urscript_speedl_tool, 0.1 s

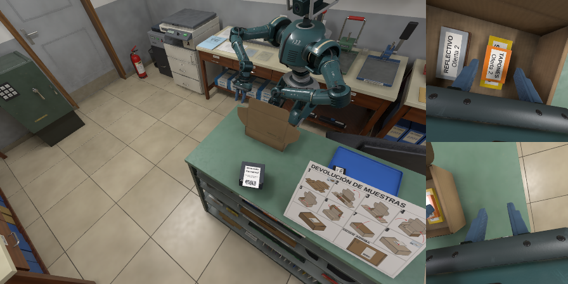R 92 795 1002, -22 94 -27, -79 -1 61, 36. L 246 872 841, -24 93 -29, -79 -1 61, 63. Base. Camera 1786, -8 76 64, 100 10 0

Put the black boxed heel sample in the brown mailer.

speedl(in_tool([0.000, 0.000, 0.000, 0.00, 0.00, 0.00]), a=5) # right
rq_move(171) # right
speedl(in_tool([0.058, -0.081, -0.157, 0.08, -0.02, -0.30]), a=5) # left
rq_move(108) # left
set_base([0.000, 0.000, 0.00])
